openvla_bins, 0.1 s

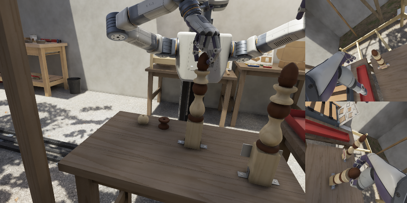R 171 -143 619, -5 93 36, 61 31 -73, 39, tips 15 20 124, 24 74 125, 6 74 125, -9 41 60, -22 40 54. L 445 -243 512, -4 94 35, 8 -35 94, 96, tips 15 12 123, 21 -106 124, 4 -106 125, -13 -107 122, -28 -104 102. Base. Camera 1131, 4 -94 -35

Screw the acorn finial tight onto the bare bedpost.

128 128 128 129 90 113 99 128 131 128 128 127 128 128 126 128 127 128 132 128 128 130 128 128 128 128 128 128 255 128 128 128 128 128 128 128 128 128 128 128 128 128 128 128 128 128 128
